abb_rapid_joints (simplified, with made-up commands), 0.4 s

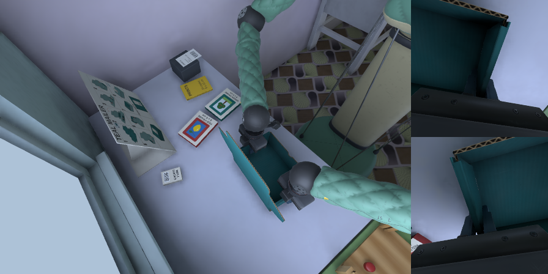R joints 33 35 -56 103 44 -91 60, 688 -154 29, 5 0 -100, 15 99 0, 14. L joints 77 29 -115 96 70 -59 67, 720 73 26, 5 -1 -100, 14 99 0, 12. Torso joints 867. Base. Camera 988 109 839, -21 -45 -87, -79 60 -12
T_ROB_R: MoveAbsJ [33.1,35.3,-56.1,102.6,43.6,-91.1,60.3], v10, fine, tool0;
T_ROB_R: g_MoveTo 14.0;
T_ROB_L: MoveAbsJ [77.2,29.5,-114.9,96.2,69.8,-59.4,67.1], v10, fine, tool0;
T_ROB_L: g_MoveTo 12.0;
Set_torso [867.0];
Set_base [0.0,0.0,0.0];

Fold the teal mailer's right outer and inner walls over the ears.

T_ROB_R: MoveAbsJ [29.9,37.8,-58.7,108.9,26.1,-83.8,65.9], v80, fine, tool0;
T_ROB_R: g_MoveTo 13.7;
T_ROB_L: MoveAbsJ [75.4,32.7,-115.7,103.4,44.8,-56.7,83.0], v80, fine, tool0;
T_ROB_L: g_MoveTo 15.0;
Set_base [0.1,0.0,0.0];
